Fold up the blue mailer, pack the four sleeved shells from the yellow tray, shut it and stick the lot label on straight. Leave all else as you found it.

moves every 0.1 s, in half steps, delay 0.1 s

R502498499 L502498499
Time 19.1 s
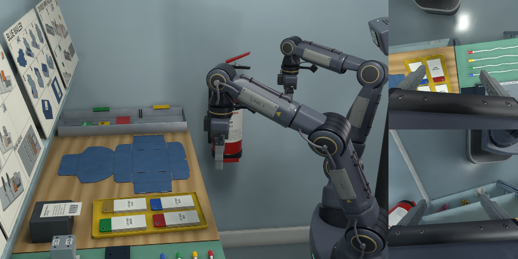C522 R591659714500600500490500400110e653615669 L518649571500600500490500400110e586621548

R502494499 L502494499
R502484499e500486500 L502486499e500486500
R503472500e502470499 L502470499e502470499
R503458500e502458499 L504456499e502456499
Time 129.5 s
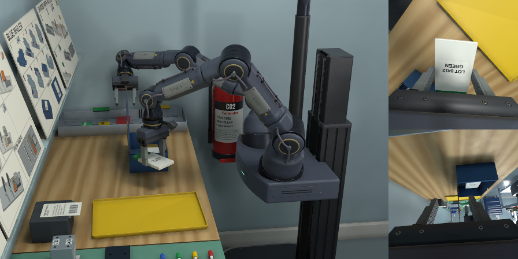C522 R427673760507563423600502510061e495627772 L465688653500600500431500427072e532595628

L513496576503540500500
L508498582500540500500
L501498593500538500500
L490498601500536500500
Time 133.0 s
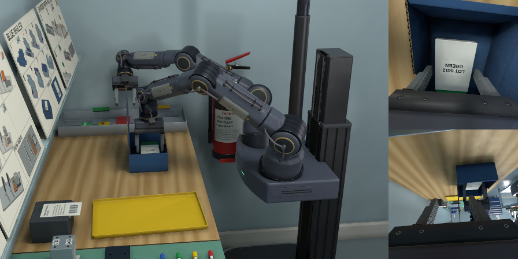C522 R427673760507563423600502510061e495627772 L457702708500600500401500487085e511614659

L507432464517500502500
L512452440525500503500
L515470425534500504500
L519480420538500503500
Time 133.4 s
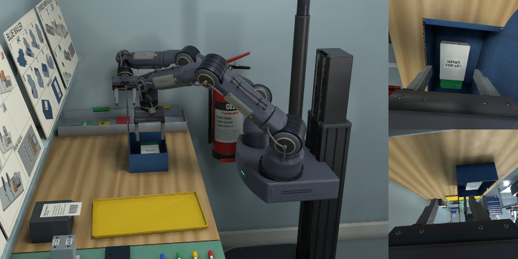C522 R427673760507563423599502510061e495627772 L458689702498599511401500487085e517606647

L517480418539500505500
L515478418539500505500
L508476415536500505500
L495474412536500505500e533526399
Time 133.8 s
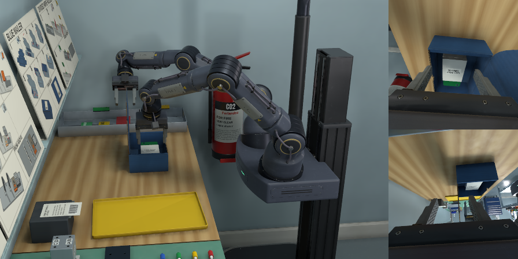C522 R427673760507563423599502510061e495627772 L461685685495593537401500487085e525602623

L481470414536502505500
L464466411536500505500
L459464418534500504500
L460470429528500504500
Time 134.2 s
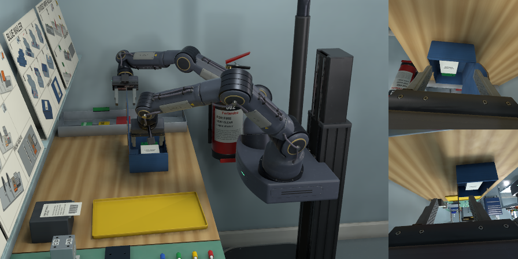C522 R427673760507563423599502510061e495627772 L457679668492580559401499487085e531608604

L469476443522500503500
L482486471513500500500
hold
L501498502
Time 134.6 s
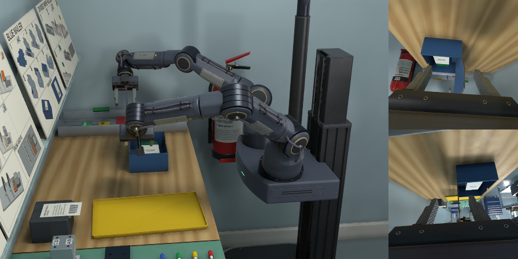C522 R427673760507563423600502510061e495627772 L450674656490570571401500487085e531615597

hold
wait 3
L501500502
hold
hold
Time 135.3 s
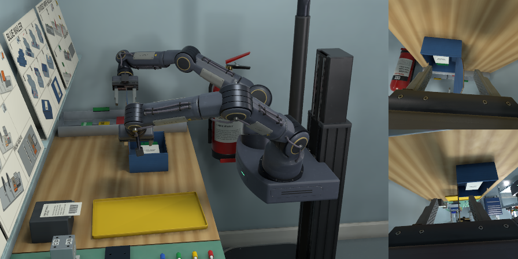C522 R427673760507563423600502510061e495627772 L450674656491569571401500487085e531616597

L503498500
hold
R496498488 L484496505503500500478
R484498467502498499500 L447496513507500502500
R475498451502496499500 L424496519508500501500
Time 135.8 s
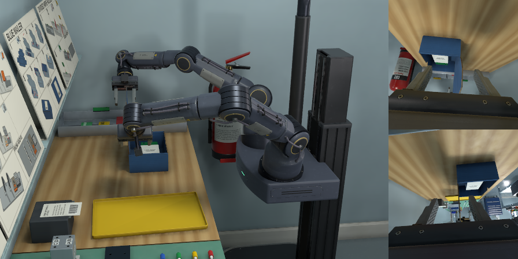C522 R426673757507564423599501510061e494628771 L445673657490568573401500487085e527619599

R475498451502494499500 L422496517508500501500
R484498467 L447494513507500502500
L476496506
L497498502
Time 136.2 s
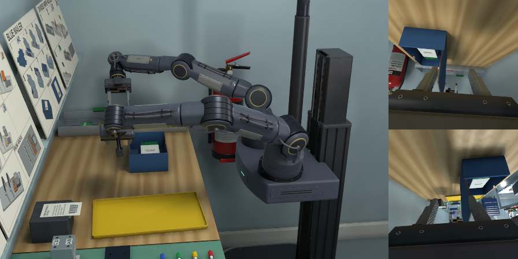C522 R422673750510564424599500513061e490634769 L434673660491564576401500488063e517627604

hold
hold
R503500498
hold
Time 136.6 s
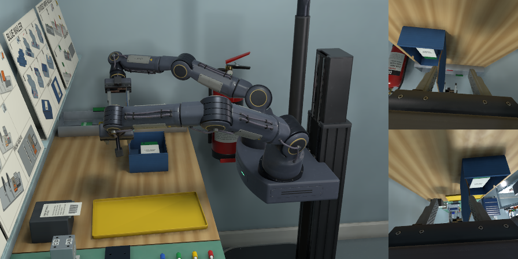C522 R422673750509564424599501513061e491634769 L433673660490564576401500488063e517627604

hold
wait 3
R506496501
hold
hold
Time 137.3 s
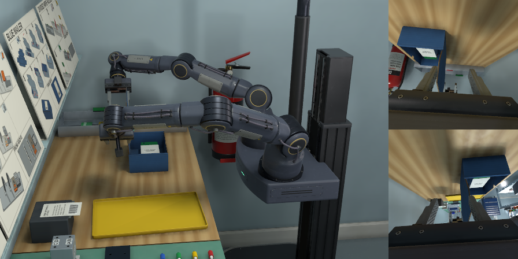C522 R422673750509564424599501513061e491633769 L434673660490564576401500487063e517626604

hold
R504500492 L499498508502500499500
R506500485500502500500 L496496521
R508498481 L497496525500502500500
R508498481 L499498518
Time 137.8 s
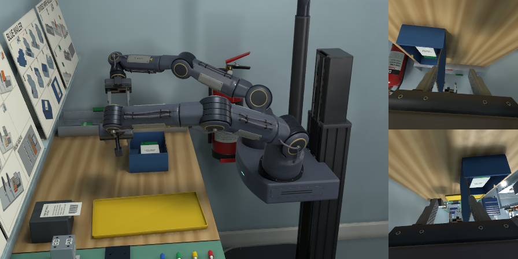C522 R422673749509564424599500512061e491632767 L433673662491564576401500487063e516627605

R507498487 L501500512500500500500
R506500488 L504500512
R513500490 L513500513
R521500491 L524502514
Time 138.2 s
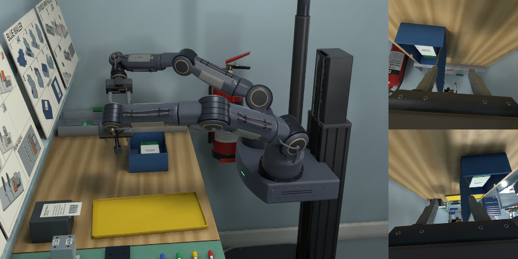C522 R424673747509565424599500513061e492627766 L433673664491565576401500488062e516626606

R531502491 L533502517
R538504491 L539504521
R543506487496502498500 L540506525506500501500
R544508481490500497500 L538508529508500501500
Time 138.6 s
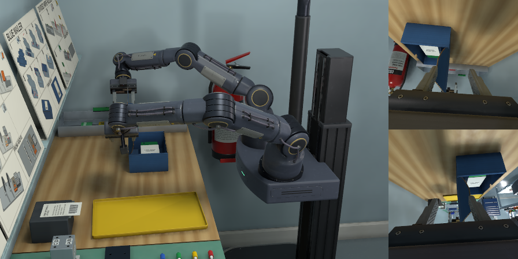C522 R429673747509564424599501512061e496620764 L438673665491564576401500488063e519623603

R540508474488500497500 L533508535511498501500
R537506466486500498500 L529506544514498502500
R528504458484502499500 L520504548517498502500
R519502450482502499500 L509502551518498504500
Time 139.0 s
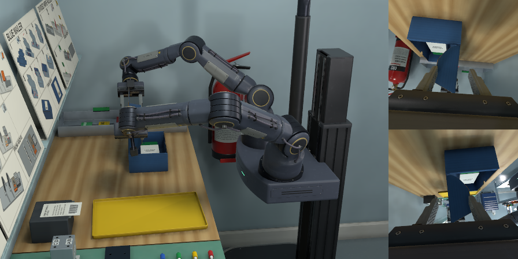C522 R437674743510558419599500513062e500614763 L445674672491558581401501489063e523622600

R508500445480500498500 L496500554518500504500
R501498449483500498500 L489498551518500504500
R499498466489500499500 L491498535
R502498486 L497498512506498501500
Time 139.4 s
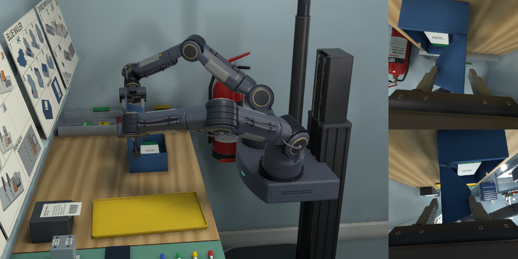C522 R439675732511547413599500513062e500613762 L445674682490547588401500489063e520628599

hold
L503498500
R502498496500502500460 L502498503500500500460
R504504482498502501460 L499504518498500501460
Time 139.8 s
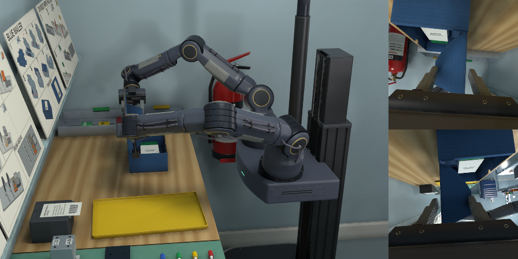C522 R439675731511546412599500512061e500613761 L444674684490545589401500488063e519629599

R503508468500500503460 L495508532500500503460
R495508464501500502460 L486508534
R485504468500500500463 L480504526
R486500478 L478500514
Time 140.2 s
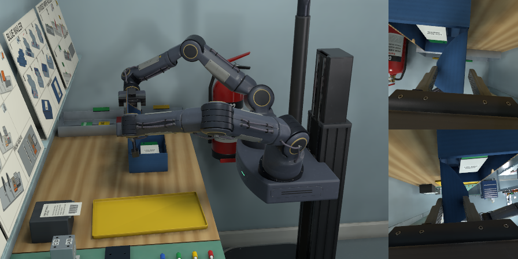C522 R438676726510546412599501512031e500613759 L443676689490545589401499489063e517630602

R486500485 L483500508
L490498500500498500460
L496498498500498500473
L502498499500500500500
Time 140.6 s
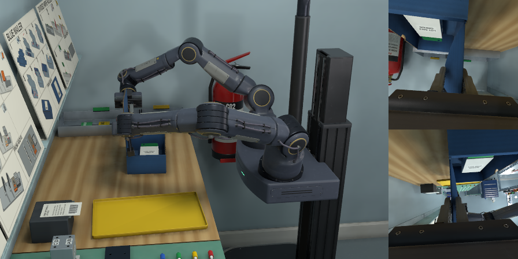C522 R435676723510545411599500512009e498615758 L439676691489545589401500488022e514631605

L503498500
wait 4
R501498502
hold
hold
hold
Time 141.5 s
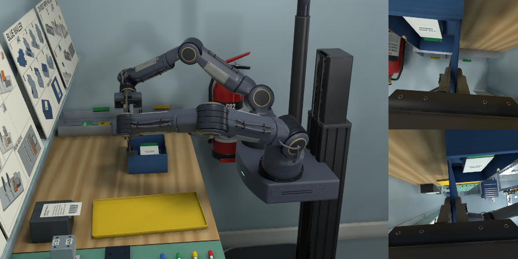C522 R435676723510545411599501512009e498615758 L439676690490545589401500489010e514632605

R501498502500500500525 L503498500500498500524
hold
hold
hold
hold
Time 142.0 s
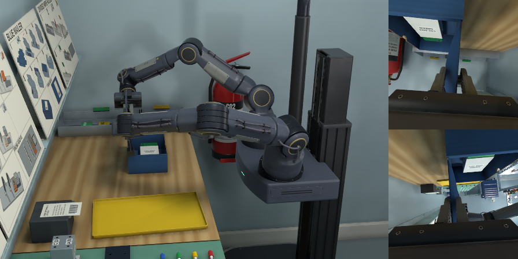C522 R435676723511545411599500512017e498615758 L439676690489545589401500488034e514631605

hold
hold
hold
R507494509 L508494491
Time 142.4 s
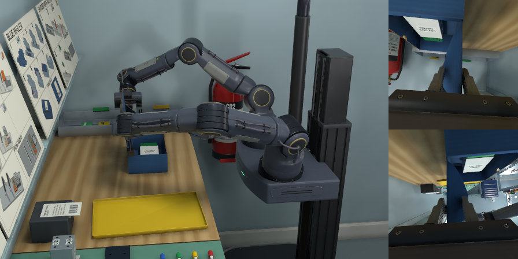C522 R435676723511545411599500512034e498615758 L439676691489545589401500488034e514631605

R515488529 L520488474
R516478551 L526478452
R507470568 L524470433
R500460566508500501500 L524470426497500500500
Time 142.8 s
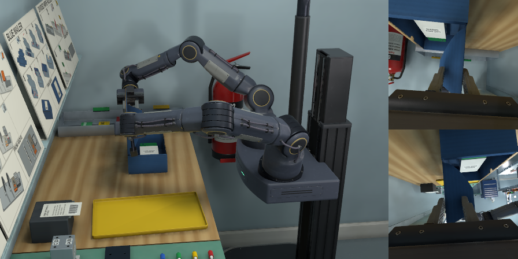C522 R437673730510545411599500512034e499614760 L442673684489545588401500487034e518629601

R501450550522500503500 L529478427494502499500
R502440532534500504500 L536484432492502499500
R502438526538500503500 L535488435492500499500
R499436521538500503500 L531490443492500499500
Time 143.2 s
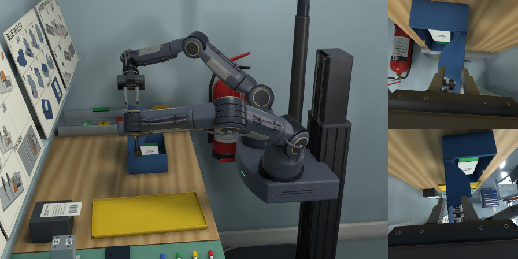C522 R437663740509559420599500512034e503610762 L448669669489549586401500488034e526624595

R499434511538500503500 L527492454493500498500
R499430488536500505500 L519494470
R499424466536498505500 L509496485
R499428443536498505500
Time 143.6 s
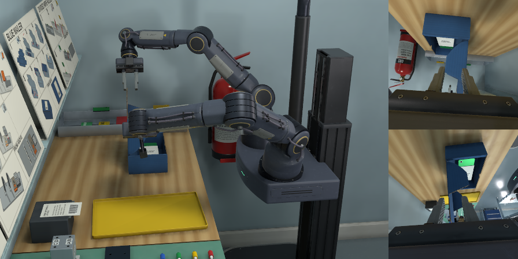C522 R436649740507579439599500512034e507603756 L453667661490552585401500488034e533620592

R498442426534500504500
R503458412528500504500 L503500500
R505478405522500503500
R507492408517500502500
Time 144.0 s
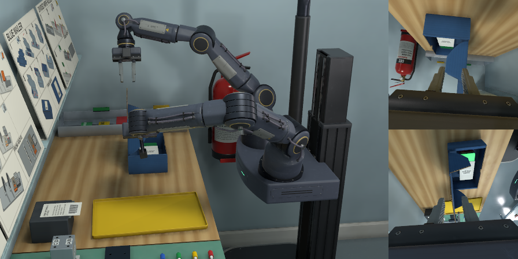C522 R436638722505591460599500512034e510600740 L453668660490552585401500488034e533620591

R507498424514500502500 L501498502
R504498449510500503500
R503500478
R503500498
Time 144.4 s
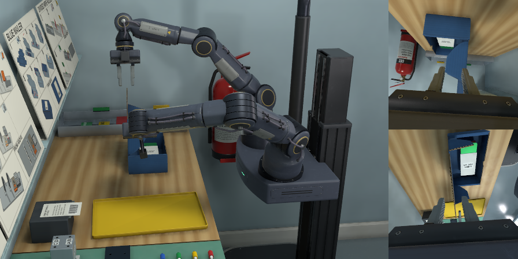C522 R436638710504594467599500512034e511601733 L453667660490552585401500488034e533620591

hold
hold
R504506489499500498466
R507514479
R508518481500498500500e504496495
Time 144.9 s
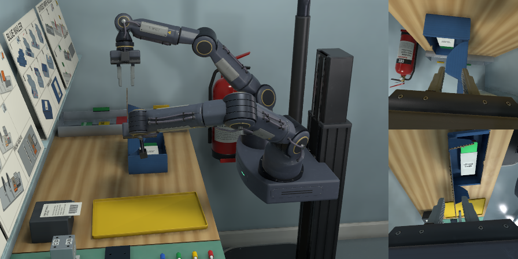C522 R437638710504594466599500512034e511601733 L453667660490552585401500488034e533620591

R505518494
R503516500
R502514503
R508510504
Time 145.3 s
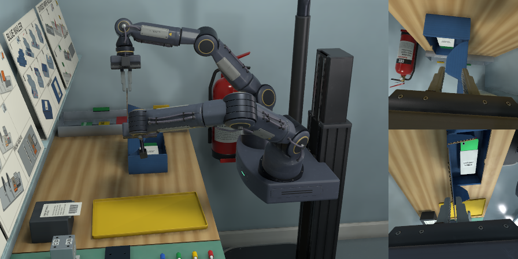C522 R437642707505594466599500513003e512600732 L453667660490552585401500488034e533620591

R514510505
R524512504
R533514507
R546520507
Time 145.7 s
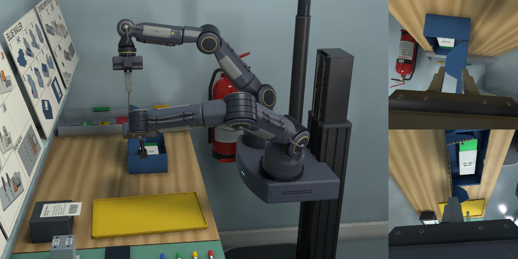C522 R441643708504594466599500513000e517595732 L453667660490552585401500488034e533620591

R556528510e551466491
R560538509e554468491
R555548508e547476489
R546556507e536484485
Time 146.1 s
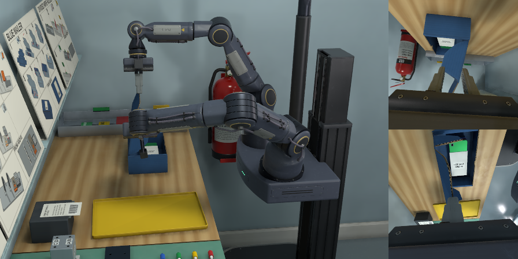C522 R451647709504594466599500513000e528588731 L453667660490552585401500488034e533620591

R535554506e523492484
R524554504
R514556505
R502558503
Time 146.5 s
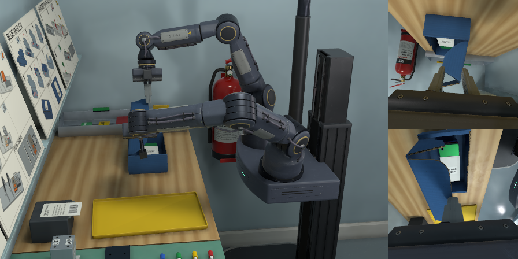C522 R457658710504594466599500513000e532587729 L453667660490552585401500488034e533620591

R493556501
R482550499
R473546498
R462538497
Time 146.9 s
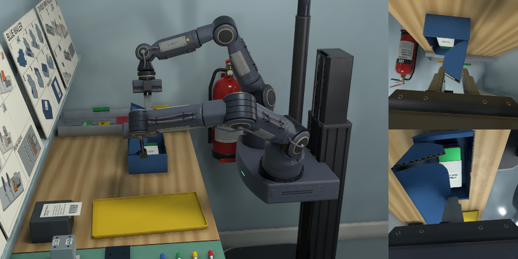C522 R456667709505594466599500513000e528590727 L453667660490552585401500488034e533620591

R459528496
R469518499
R488502501
R518476504
